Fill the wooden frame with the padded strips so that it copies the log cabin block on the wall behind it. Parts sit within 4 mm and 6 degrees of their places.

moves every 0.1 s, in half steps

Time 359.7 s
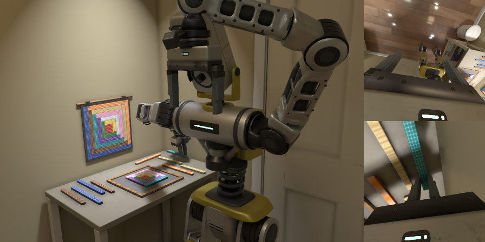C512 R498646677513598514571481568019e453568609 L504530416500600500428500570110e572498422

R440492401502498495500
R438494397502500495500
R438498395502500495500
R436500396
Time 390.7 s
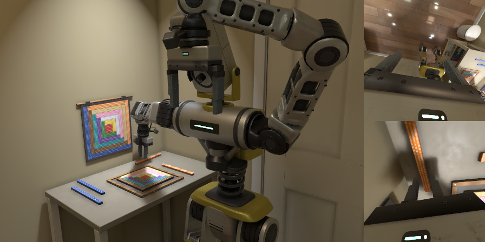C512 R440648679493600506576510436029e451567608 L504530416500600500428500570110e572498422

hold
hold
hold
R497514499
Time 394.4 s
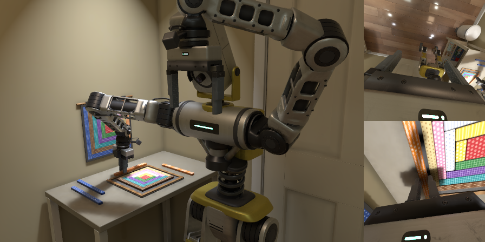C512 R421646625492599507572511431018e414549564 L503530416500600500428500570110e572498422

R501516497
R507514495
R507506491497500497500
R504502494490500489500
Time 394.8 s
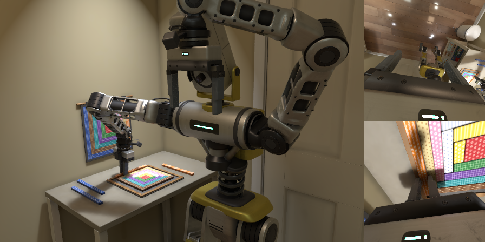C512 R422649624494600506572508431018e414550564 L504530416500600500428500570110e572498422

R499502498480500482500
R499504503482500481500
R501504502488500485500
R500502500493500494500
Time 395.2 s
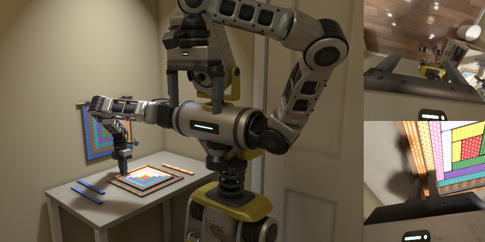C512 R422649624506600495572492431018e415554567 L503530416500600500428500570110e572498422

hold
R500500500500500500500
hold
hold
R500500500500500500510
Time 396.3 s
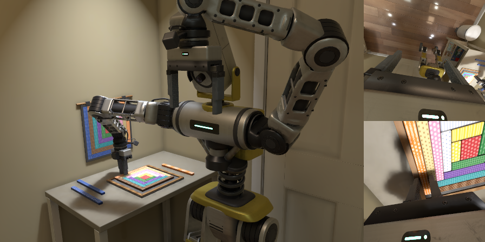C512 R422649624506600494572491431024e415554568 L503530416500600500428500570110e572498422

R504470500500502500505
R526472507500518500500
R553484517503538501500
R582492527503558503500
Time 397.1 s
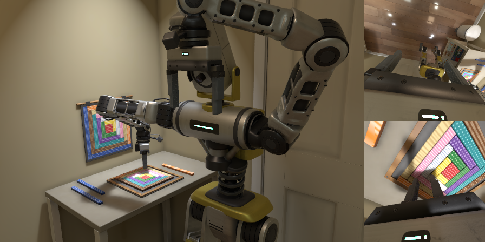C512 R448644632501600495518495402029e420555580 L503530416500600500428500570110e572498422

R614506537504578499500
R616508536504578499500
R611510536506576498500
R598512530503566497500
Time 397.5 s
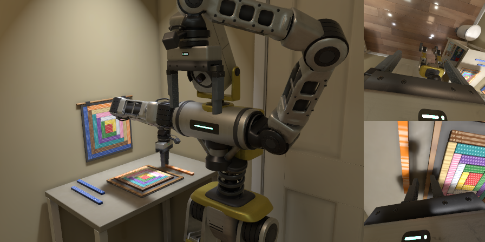C512 R473645640499600498460498408029e432559595 L503530416500600500428500570110e572498422

R579514524503552497500
R548510514502530499500
R519506506502512499500
R505502502
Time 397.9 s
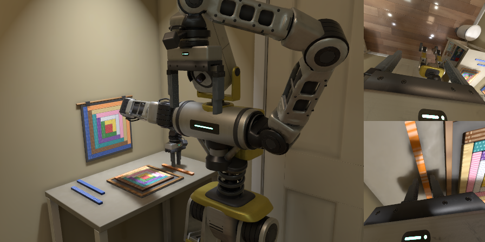C512 R488648645500600500432500426029e439562601 L504530416500600500428500570110e572498422

hold
hold
hold
R497512499
R497522499
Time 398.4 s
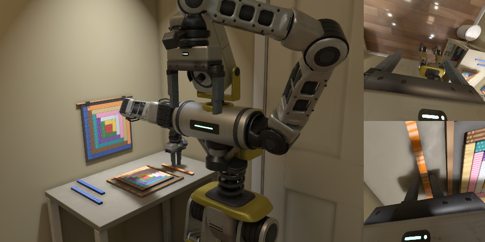C512 R488649645500600500432500426029e439562601 L503530416500600500428500570110e572498422

R499520498
R500512500
hold
hold
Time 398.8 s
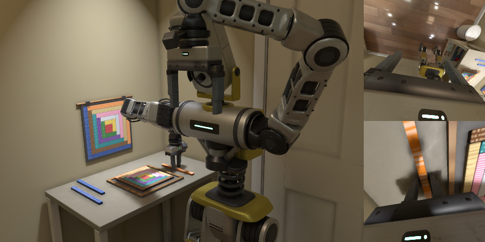C512 R487652644500600500432500426029e440562602 L503530416500600500428500570110e572498422

R500500500500500500470
hold
hold
hold
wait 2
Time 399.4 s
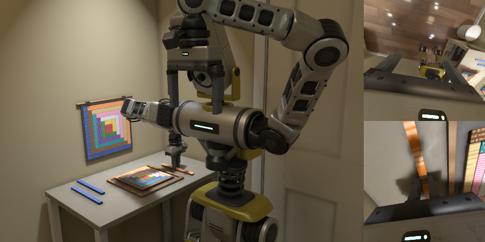C512 R487652644500600500432500426018e440562602 L503530416500600500428500570110e572498422

R500478500
R497460499
R483460494
R463474486
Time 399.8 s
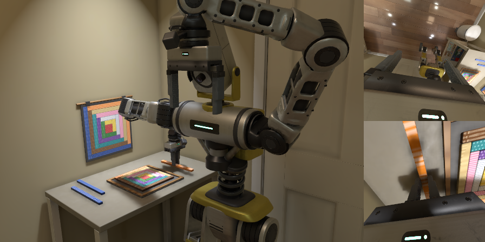C512 R486646644500600500432500426018e437561600 L504530416500600500428500570110e572498422

R440486477500502500500
R426494472
R428504473498502501500
R441512479
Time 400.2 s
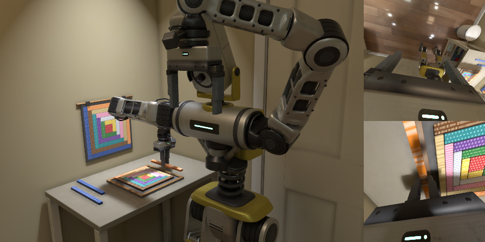C512 R472644639500600500432500427018e428558591 L503530416500600500428500570110e572498422

R465512487500502500500
R485506495
hold
R500502500
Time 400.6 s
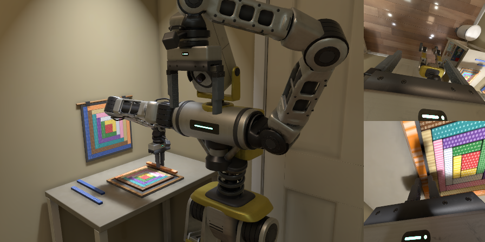C512 R467646637500600500431500428018e426557588 L503530416500600500428500570110e572498422

hold
hold
R500500500
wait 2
R500508500
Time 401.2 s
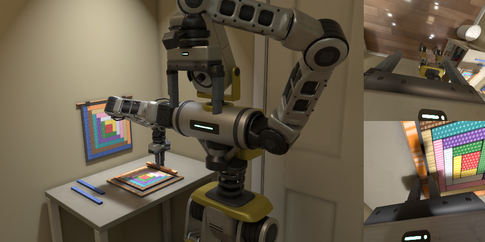C512 R467646637500600500431500428018e426557588 L503530416500600500428500570110e572498422

R497516499
R494514496
R493506492498500501500
R493504494489500510500
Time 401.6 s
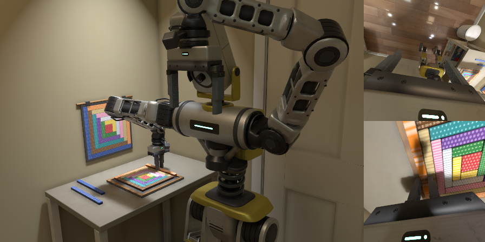C512 R466649636499600499431498428018e426557588 L503530416500600500428500570110e572498422

R499506498480500520500
R501508502481500518500
R501504502488500513500
R500502500494500507500
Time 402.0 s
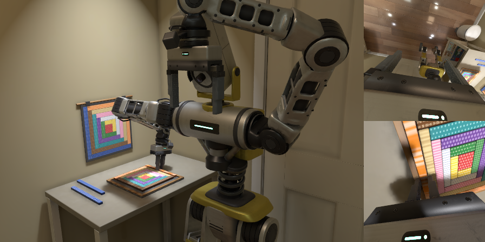C512 R466650636488598487432482429018e432560595 L504529416500600500428500570110e572498422

hold
hold
hold
R500500500500500500510
R500500500500500500506
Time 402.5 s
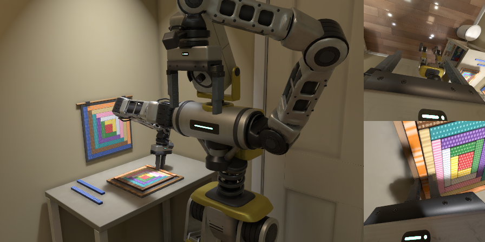C512 R466650636487598486432481429028e433560596 L503530416500600500428500570110e572498422

hold
hold
hold
hold
R500482500
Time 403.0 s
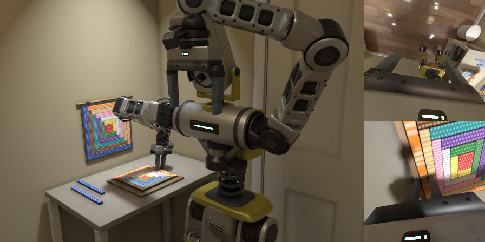C512 R466650636487598486432481429024e433560596 L503530416500600500428500570110e572498422

R495466498500500500505
R474470486502500499500
R445484473501500497500
R415492459503500497500
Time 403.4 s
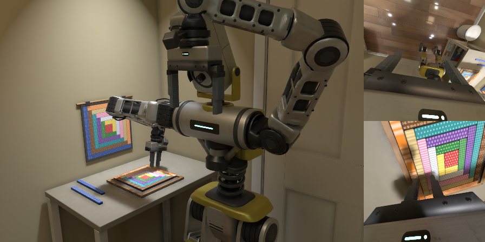C512 R458644632488598487432483429029e427557589 L504530416500600500428500570110e572498422

R391496448504500494500
R384498445506500493500
R383502443506500493500
R383504443507500495500
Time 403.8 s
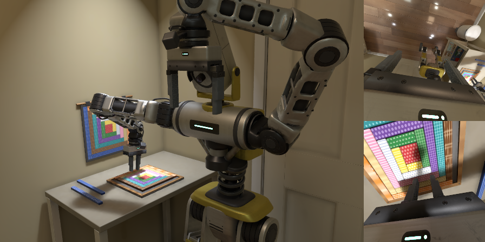C512 R436644621492599491431488428029e416551570 L503530416500600500428500570110e572498422

R384504445507500495500
R384504445504500494500
R384504445504500494500
R384508445505500496500
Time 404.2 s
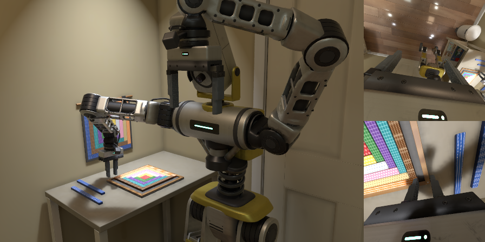C512 R407645608497600496431495428029e411549552 L503530416500600500428500570110e572498422

R386510446507500495500
R399512452505500496500
R419514460503500497500
R450510476
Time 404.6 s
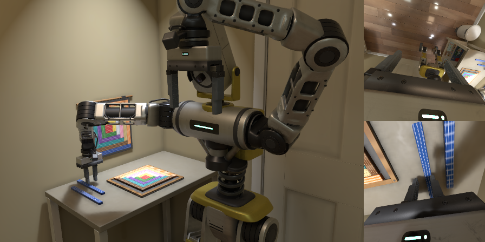C512 R387648598500600500431500427029e410555541 L503530416500600500428500570110e572498422

R479504491
hold
R498500501
hold
hold
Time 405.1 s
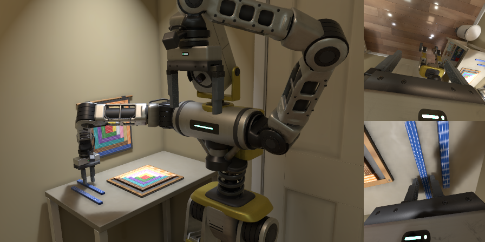C512 R386648597500600500431500427029e410556541 L503530416500600500428500570110e572498422

R501512502
R501522502
R498520501502502499500
R500512500
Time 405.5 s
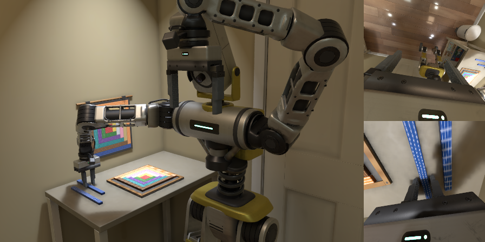C512 R386652598500600500431500428029e410558541 L503530416500600500428500570110e572498422

R500504500500500500500
hold
hold
R500500500500500500470
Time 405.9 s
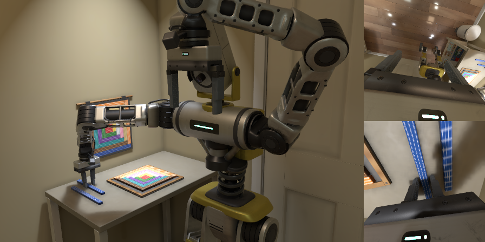C512 R386652598500600500431500428029e410558542 L503530416500600500428500570110e572498422

hold
hold
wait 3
R500480500
R506460500500502500500
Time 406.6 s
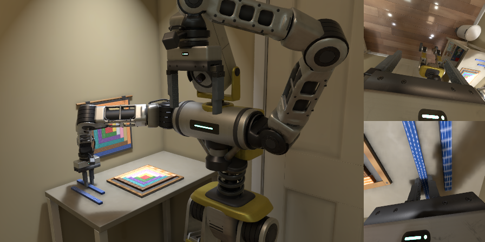C512 R386650598500600500431500428018e410558541 L503530416500600500428500570110e572498422

R529464498500514500500
R559480497500530500500e503468484
R592488500500548500500e503468490
R616490498500562500500e504470492
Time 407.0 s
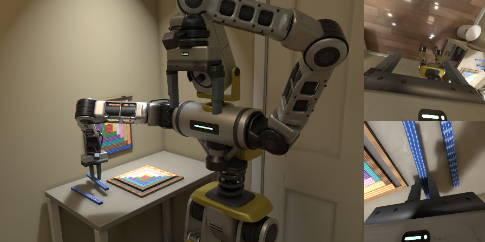C512 R395645597499600500420500440018e411551538 L503530416500600500428500570110e572498422

R629492497499566498500e503474503
R629496497499566498500
R630500499499566498500
R630500499499566498500
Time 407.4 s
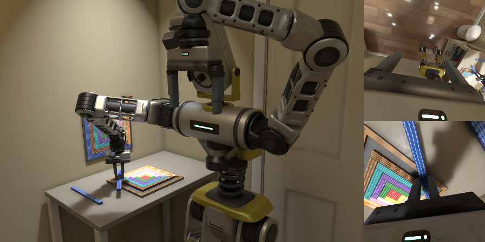C512 R426644597500600500400500491018e411546541 L503530416500600500428500570110e572498422

R629500497500566500500
R628500495500566500500
R629502497499566498500
R625506499499564498500
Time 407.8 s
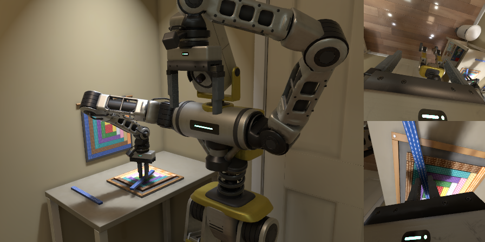C512 R450644596499600500406499535018e412547555 L503530416500600500428500570110e572498422

R610510498500556500500
R588510497500544500500
R553506500499526498500
R523502500499510498500
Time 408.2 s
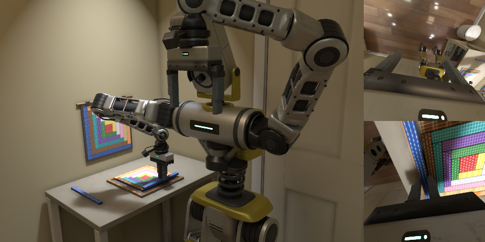C512 R473646596500600500427500568018e417552572 L504530416500600500428500570110e572498422

hold
hold
R500502500
hold
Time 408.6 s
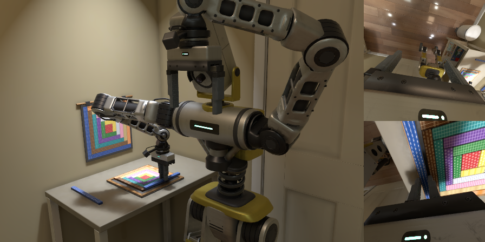C512 R474646596500600500428500569018e417552573 L503530416500600500428500570110e572498422

hold
hold
R499508503
R499516503
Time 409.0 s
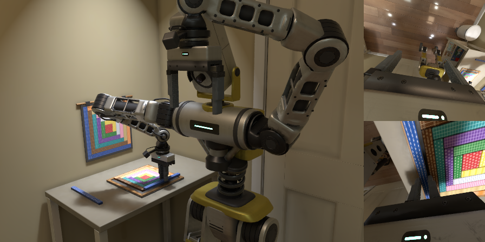C512 R474647596500600500428500569018e417553573 L503530416500600500428500570110e572498422

R496512506
R492506507503500501500
R493506505510500511500
R498506501518500521500
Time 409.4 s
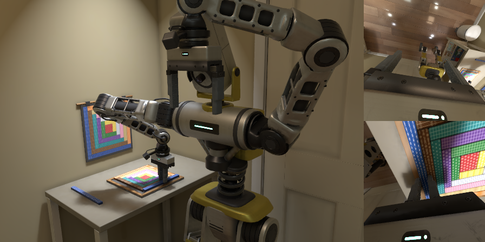C512 R472649597495600505428493569018e418553575 L503530416500600500428500570110e572498422

R502506499518500521500
R501504502514500514500
R500502500
hold
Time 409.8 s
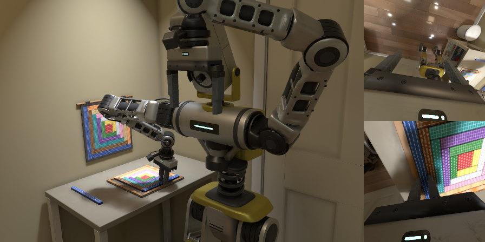C512 R473650597486598513429481568018e421555581 L503530416500600500428500570110e572498422

hold
hold
R500500500500500500510
R500500500500500500506
hold
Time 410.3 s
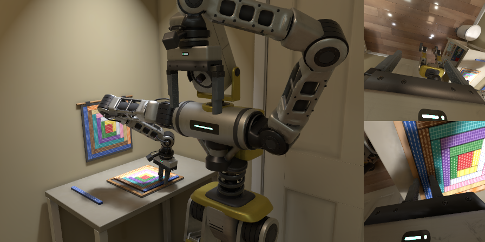C512 R473650597486598513429481568024e421555581 L503530416500600500428500570110e572498422

hold
hold
hold
R500482500
R496468500500498500505
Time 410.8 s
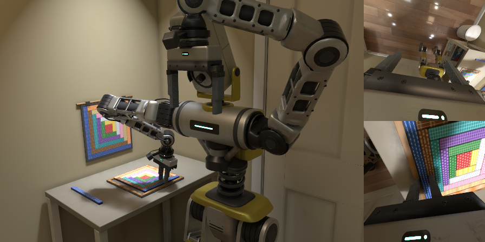C512 R473647597486598513429481568024e421555580 L503530416500600500428500570110e572498422

R470472494499486498500
R440484488499468496500e465478421
R405492480496452495500e462472390
R381496473496440495500
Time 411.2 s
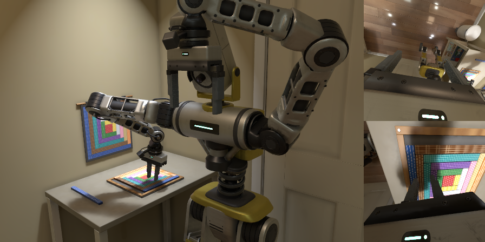C512 R457644594486599507413485546029e414550564 L503530416500600500428500570110e572498422

R372498471497434492500
R372500471497434492500
R373502472499434492500e501478406
R373504472500434494500e504492418
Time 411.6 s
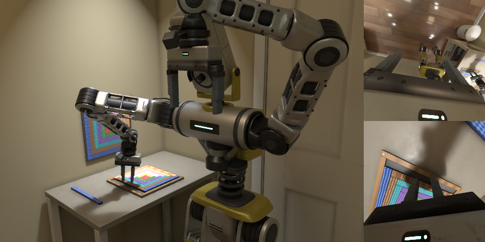C512 R429644588491600500400491498029e412542540 L504530416500600500428500570110e572498422

R373506472502434493500
R374506472502434493500
R374506472502434493500
R377510473504436492500
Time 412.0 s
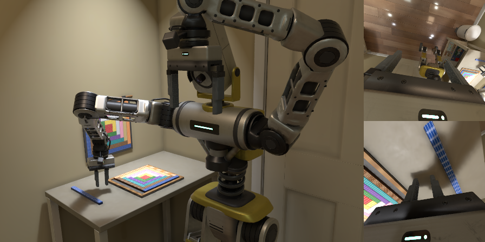C512 R402645581497600498413497450029e413544528 L504530416500600500428500570110e572498422

R391514476504444494500
R411514479503456497500
R446508488502474499500
R477504496501490502500
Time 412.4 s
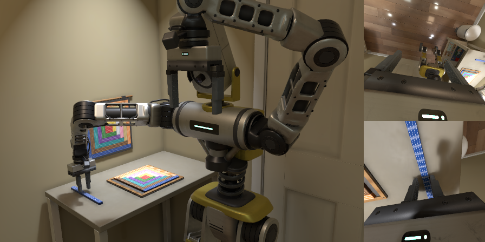C512 R386648578501600501430501428029e413552524 L503530416500600500428500570110e572498422

R493502498
hold
R500500500500500500500
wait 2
R499510503
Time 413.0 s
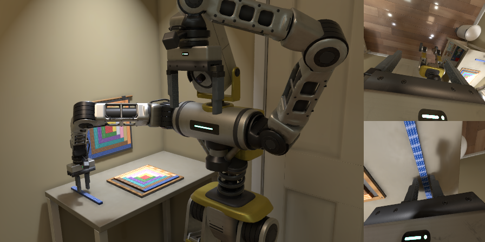C512 R385648578500600500431500428029e412552525 L503530416500600500428500570110e572498422

R499520503
R501520502
R501512502
R500506500
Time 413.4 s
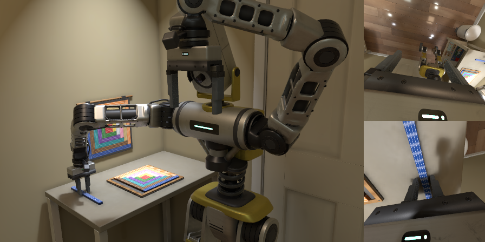C512 R385652578500600500431500428029e412555526 L503530416500600500428500570110e572498422

R500502500
hold
R500500500500500500470
hold
